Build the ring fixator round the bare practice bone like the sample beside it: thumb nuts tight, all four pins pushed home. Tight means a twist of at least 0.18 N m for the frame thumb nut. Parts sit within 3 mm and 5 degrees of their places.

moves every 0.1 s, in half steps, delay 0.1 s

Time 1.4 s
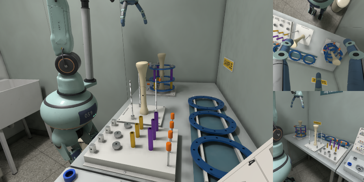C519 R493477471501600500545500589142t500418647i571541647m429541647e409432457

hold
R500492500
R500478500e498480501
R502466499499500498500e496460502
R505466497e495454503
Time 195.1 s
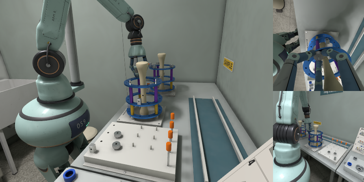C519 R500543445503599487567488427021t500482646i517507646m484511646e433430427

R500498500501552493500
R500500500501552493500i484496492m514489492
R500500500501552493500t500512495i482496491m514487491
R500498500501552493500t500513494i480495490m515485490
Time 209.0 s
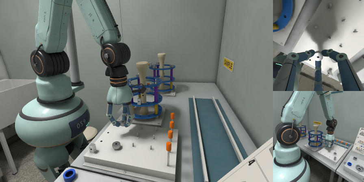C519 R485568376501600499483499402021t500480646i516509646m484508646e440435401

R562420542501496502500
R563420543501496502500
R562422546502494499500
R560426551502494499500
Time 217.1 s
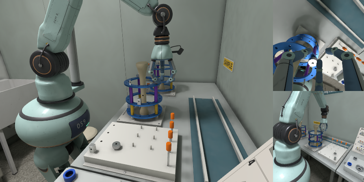C519 R524542408501600500480500402040t500469647i526515646m482515645e449437414

R499500536m489505502
R501502535m491498501
R510502531m496492500
R522500523m501489500
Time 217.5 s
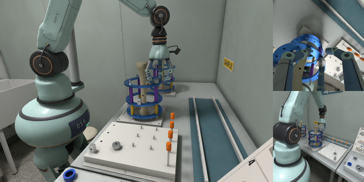C519 R523542414501600499481500402054t500469647i526515646m467530648e448437416

R534500511m507488499
R539500497m511486498
R533502480m515489497
R519500465m514493497
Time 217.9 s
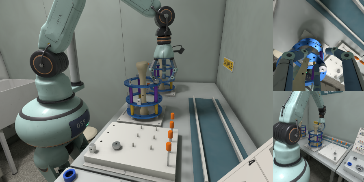C519 R530542415500600500480500402047t500469647i526515646m468509646e453440417

R498502459
R481502460m504504500
R483502473m499508502
Rm494510504
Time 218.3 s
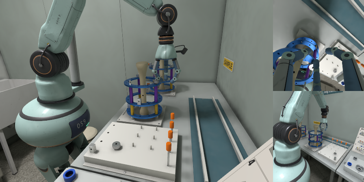C519 R528542408501600500480500402037t500469647i526515646m482506642e451439414

Rm492511505
Rm492510503
R496500500m494508502
R479500499m498501500
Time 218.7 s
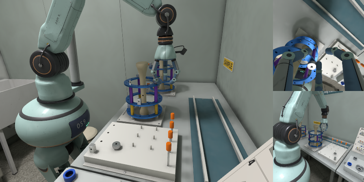C519 R528542408501600500480500402046t500469647i526515646m473518647e451439414

R468500502m500498500
R476500516m500497499
R491500528
R501500535m500497499
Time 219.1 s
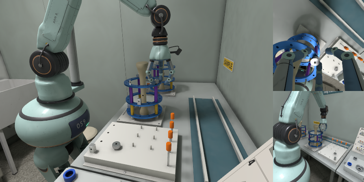C519 R523542410501600500480500402048t500469647i526515646m472522647e448437415

R505500533m502494499
R512500530m506491499
R525500524m509488498
R536500510m511489498
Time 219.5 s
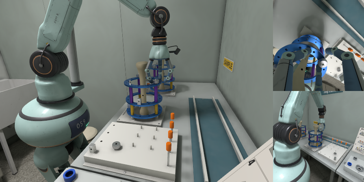C519 R525542416501600500480500402050t500469647i526515646m466517648e449437417

R538502495m512492497
R529502477m508497498
R513500467m504500499
R495500461m500503501
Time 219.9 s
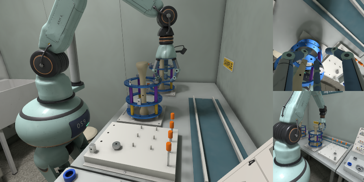C519 R531542413500600500480500402040t500469647i526515646m478507644e453440416

R478502464m497505502
R464502475m494508503
R457504494m491510504
R470502516m488509504
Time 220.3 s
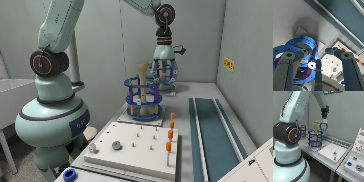C519 R525542408501600500480500402041t500469647i526515646m480514645e449437414

R489500532m489505502
R499500536m493501501
R503500534m495495500
R512502530m499491500
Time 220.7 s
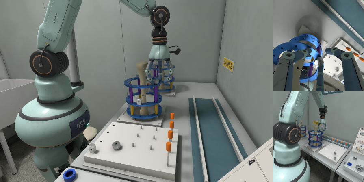C519 R523542414501600499481500402053t500469647i526515646m467527648e448437416

R522502523m504489499
R531502510m508489498
R537502498m512491498
R531500481m513494497
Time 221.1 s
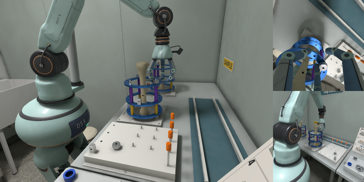C519 R527543417500600500480500402051t500469647i526515646m463514648e451438417

R520498466m516495497
R503498459m522499497
R488500455m526505497
R469502466m517513499
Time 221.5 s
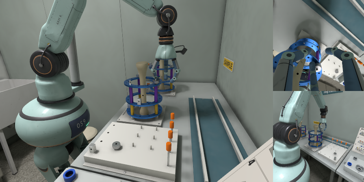C519 R529542410501600500479500402040t500469647i526515646m477495641e452439415

R460504486m506519503
R469504510m495516506
R487504528m489516507
R495504536m484515508
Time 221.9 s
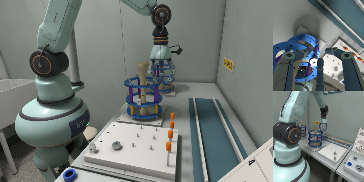C519 R524542410501600500480500402036t500469647i526515646m494516639e448437415

R497506535m477509509
R504506531m472503509
R515508526m468497509
R520510519m468493508
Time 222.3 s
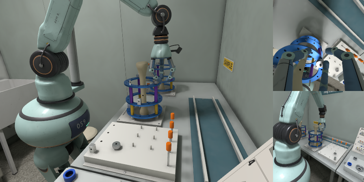C519 R526541414501600499481499402048t500469647i526515646m488533642e449437417

R525510510m469489507
R521512492m472484506
R512514474m476481504
R491512467m479484503
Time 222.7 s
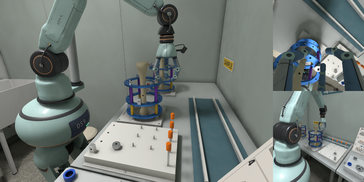C519 R531541413500600498482499402050t500469647i526515646m474528647e453440417

R474508468m483488502
R457508480m483492501
R452506496m482496501
R468500517m489495500
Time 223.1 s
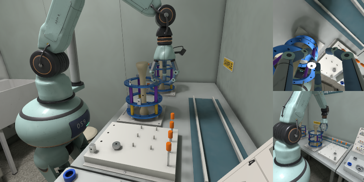C519 R525542407501600500481500402049t500469647i526515646m468516648e449438414

R486502531m491496500
R500502522m500499500
Rm504499499
R501502502m509501499
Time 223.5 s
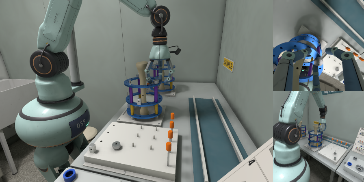C519 R523543412500600500481500402052t500469647i526515646m460511648e448437415

Rm510501499
R498500501m512501499
R493498503m512501498
R486496507m513501498
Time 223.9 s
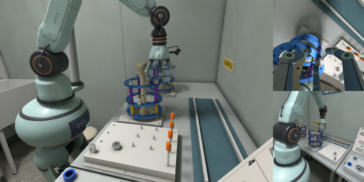C519 R522543412501600500480500402049t500469647i526515646m466512647e447436416

R482492509m512502498
R486486507t500505500i496498500m506504499
R491482504501498502500m499503500
R496482500501494502500
